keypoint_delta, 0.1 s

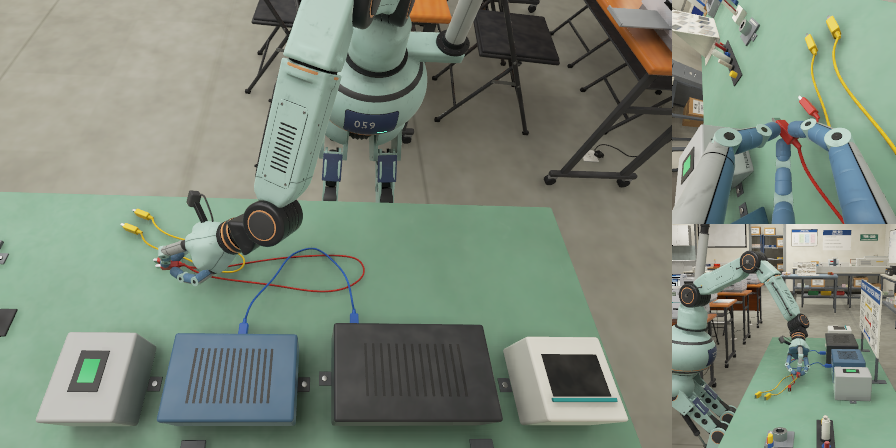R -272 649 303, -80 60 -5, 58 79 20, 12, tips 0 -13 145, 13 6 145, -12 6 145. Base. Camera 713, 5 85 53, 100 -6 0

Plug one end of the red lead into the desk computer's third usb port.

R552487508490478486477473494t500499500i497500499m503500499 B500500500
